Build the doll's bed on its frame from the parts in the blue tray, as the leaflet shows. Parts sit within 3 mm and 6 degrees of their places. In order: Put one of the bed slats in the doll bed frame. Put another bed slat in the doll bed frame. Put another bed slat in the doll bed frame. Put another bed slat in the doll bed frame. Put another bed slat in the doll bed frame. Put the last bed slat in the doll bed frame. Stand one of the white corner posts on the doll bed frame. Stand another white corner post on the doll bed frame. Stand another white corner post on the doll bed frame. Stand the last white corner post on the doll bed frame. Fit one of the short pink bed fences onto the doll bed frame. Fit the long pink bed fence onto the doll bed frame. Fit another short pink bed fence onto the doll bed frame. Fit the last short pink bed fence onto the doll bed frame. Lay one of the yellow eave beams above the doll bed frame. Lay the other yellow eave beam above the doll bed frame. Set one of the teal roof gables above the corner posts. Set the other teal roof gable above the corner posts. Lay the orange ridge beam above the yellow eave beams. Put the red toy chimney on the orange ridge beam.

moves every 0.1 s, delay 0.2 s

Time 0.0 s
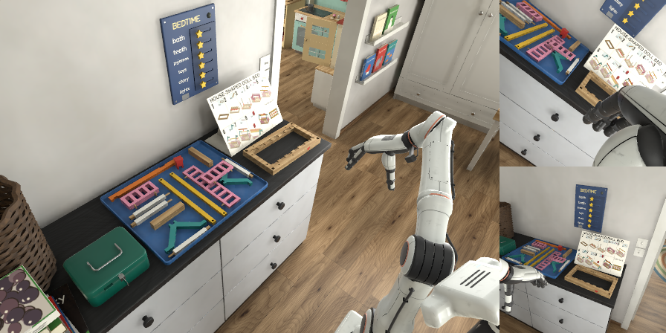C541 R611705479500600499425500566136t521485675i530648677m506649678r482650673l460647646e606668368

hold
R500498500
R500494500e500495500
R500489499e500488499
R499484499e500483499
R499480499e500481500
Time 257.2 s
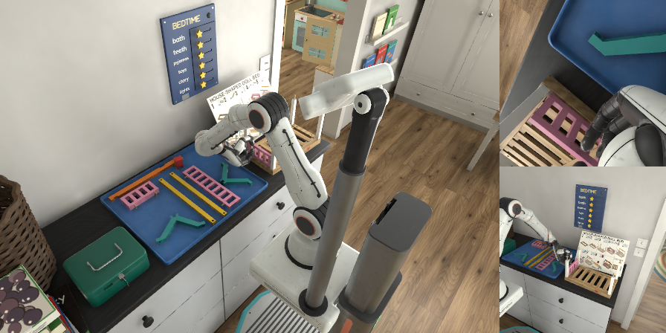C541 R508737563566502575502600496006t525547654i525587657m509561605r486557594l470556584e516633468

R477471519507474489500t500501500i500499500r500500499
R471468521508474487500t500503499i500496499m500500498r500501497l500501498
R467465522510476486500t500501500i500499500m500501500r500500499l500501500
R465463523511479486500t500503499i500497499m500500498r500500499l500500499
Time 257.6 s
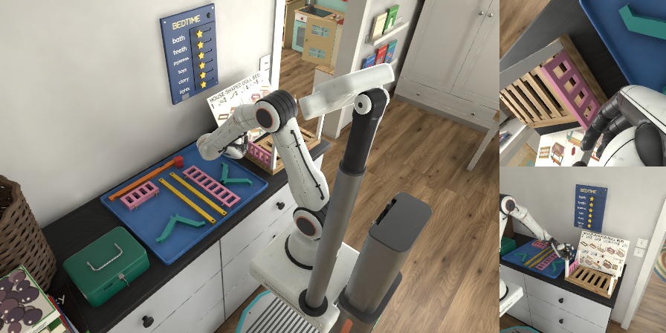C541 R498724570535487593514599508006t525547654i525587657m509561605r486557594l470555585e521627461

R466461522513482485500t500499500i500500501m500500501r500500502l500499501
R467459521514484485500
R466457520516486484500i500501500
R468456518518488484500t500500501
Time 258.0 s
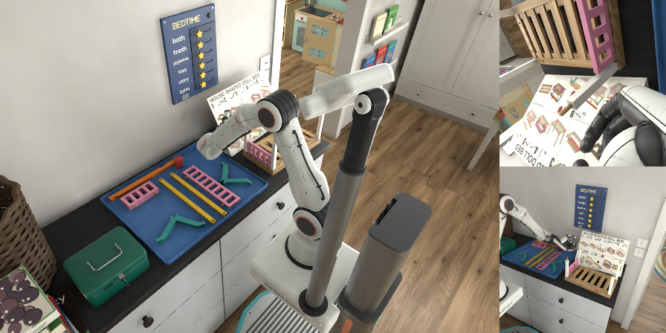C541 R481707580501468595529591530002t525550654i525584656m509561604r486557593l470556584e522627461

R468455516520489483500
R468455513521490482500
R469458509522491482500
R472463504523492483500
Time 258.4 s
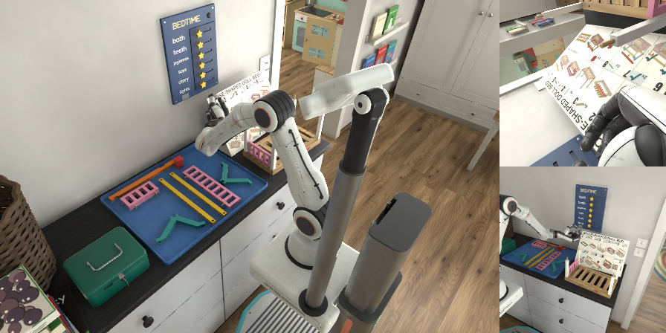C541 R465687588474448582540571558004t525548655i525585657m509561605r486557594l469555584e519630464

R472469498524493483500
R472474493524493483500
R472481488524492483500
R473489484523492484500
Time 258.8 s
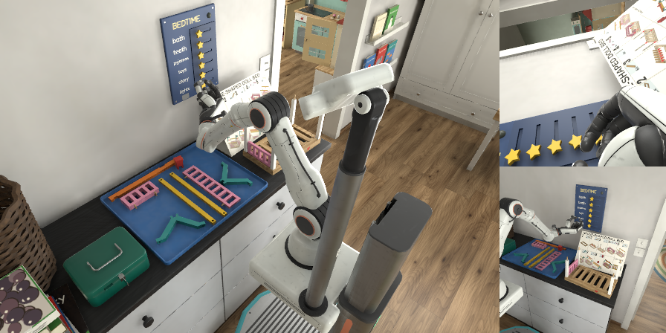C541 R450670589450435558546536581004t525549655i525586657m509561605r486557594l469555584e516635471

R472498479523491483500
R472506474522489483500
R473513471521487483500
R473519467521486483500
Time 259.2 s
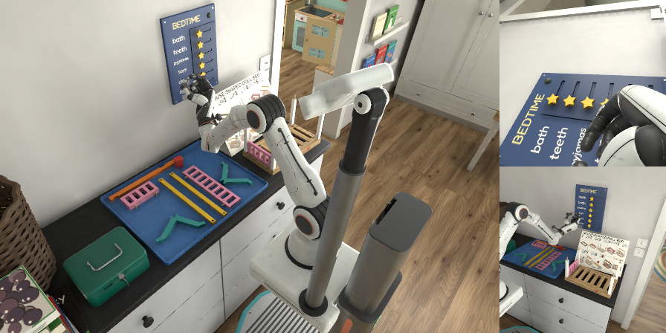C541 R436665580428436527540495592004t525549655i525586657m509561605r486557594l469555584e514641478

R474525464520485483500
R476528464519485483500
R479531463519484483500
R482532463518484483500
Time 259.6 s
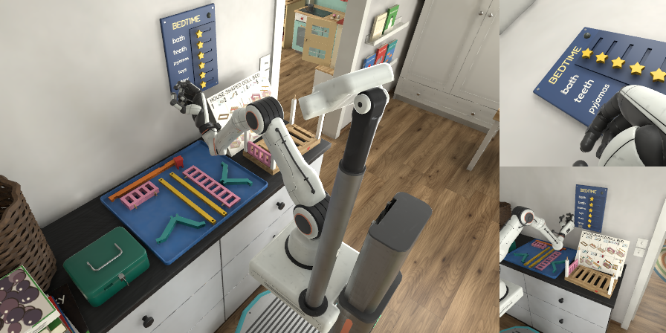C541 R422674564412452494515460590004t525549655i525586657m509561605r486557594l469555584e514647484

R485533465519484483500
R488533468520484483500
R492533472521485483500
R495532475522487483500
